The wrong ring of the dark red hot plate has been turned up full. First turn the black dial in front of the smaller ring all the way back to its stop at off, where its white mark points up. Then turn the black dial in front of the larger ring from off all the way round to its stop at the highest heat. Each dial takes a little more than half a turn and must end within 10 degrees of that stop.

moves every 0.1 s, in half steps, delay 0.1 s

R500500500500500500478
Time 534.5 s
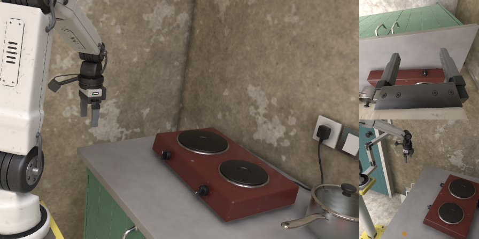C521 R450602495500600501444500583068

R508500499504506501500
R518500499512516500500
R535502495522528499500
R549504493531540498500
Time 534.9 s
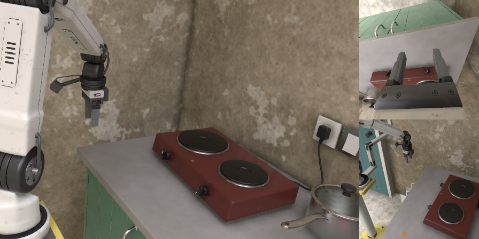C521 R454602495501600510454492588046

R560506490535548499500
R564510491535550499500
R566512489534550501500
R566516487532550500500
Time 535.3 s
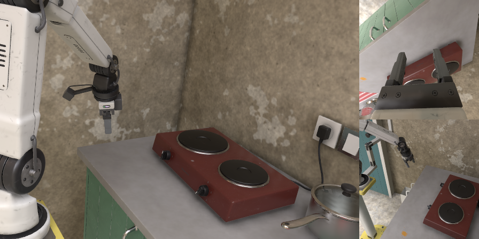C521 R468604493509594533488468594046

R569518483533552498500
R571522484533552498500
R573524484532550500500
R573528482530550500500
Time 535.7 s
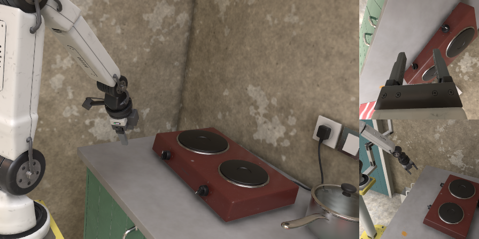C521 R483608489525584548522446581046

R576532478531552498500
R576536478533552498500
R580538479533550498500
R580542479533550496500
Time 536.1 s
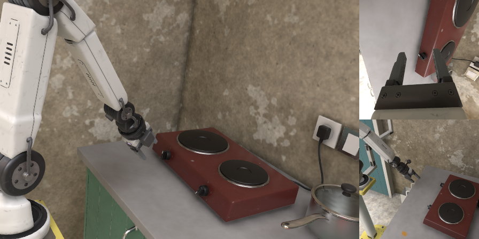C521 R499616485545572554548430553046

R578544478535550495500
R577546480537548493500
R575548484540546489500
R570550488540542485500
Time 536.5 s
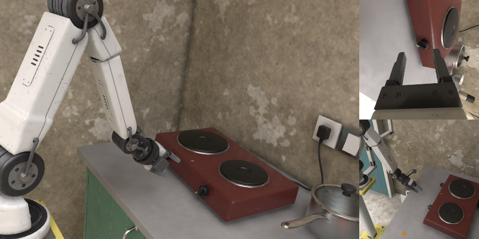C521 R516626480567554551557419512046

R564548493543538482500
R557544498545532478500
R544536502541524479500
R528526504533516482500
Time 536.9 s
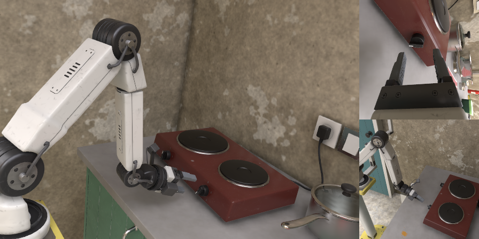C521 R528636480584528546544414473046

R514514504520508489500
hold
R500500500
hold
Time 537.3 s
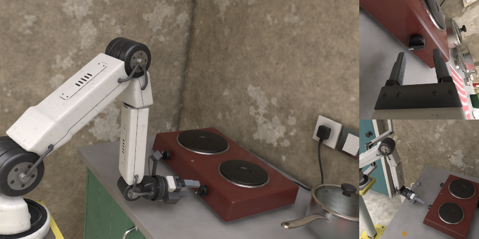C521 R530638480587520545538415464046

hold
R505504505
R515510510
R522512515
R528512516
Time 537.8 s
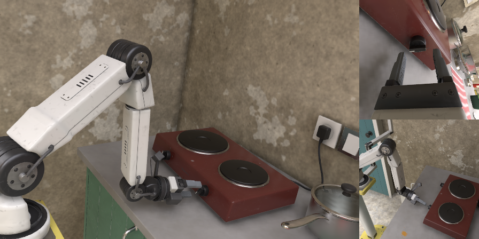C521 R532639482587520545538415464046

R526508516
R521506511
R515504508
R509502505
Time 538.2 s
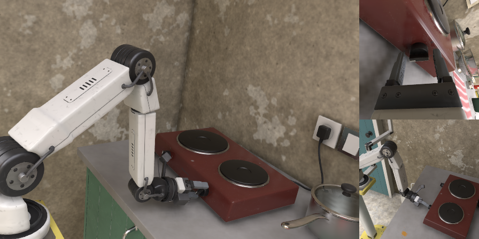C521 R537641484587520545538415464046

hold
hold
R500500500500500500476
hold
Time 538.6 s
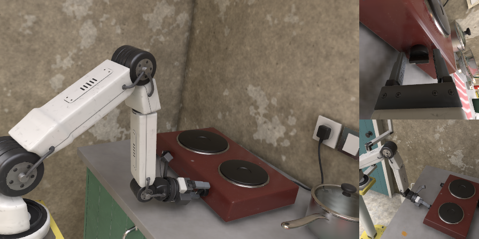C521 R538641485587520545538415464032

hold
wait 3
R500500500489496492500
R500500500478492485500
R500500500467486477500
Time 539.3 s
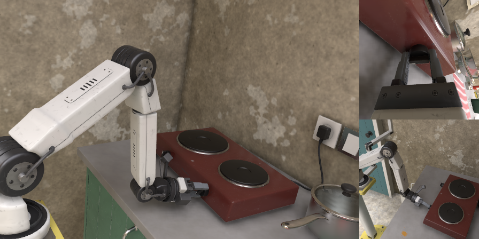C521 R538641485587519546536412469032

R500500500457480472500
R500500502452474469500
R500500502450466471500
R499500504451458475500
